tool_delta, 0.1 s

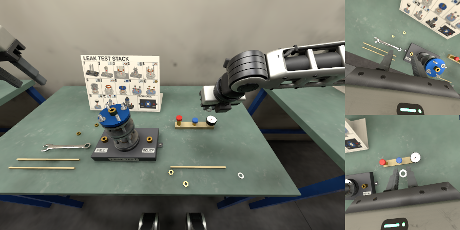R 137 283 318, -2 87 50, 100 -1 6, 21. L -392 159 284, -5 96 27, 98 0 20, 49. Base. Head 0 46. Camera 1281, 0 72 70, 100 0 0

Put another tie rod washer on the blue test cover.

R509441475506500490497 L500500500500500500500 B500500500 E500500
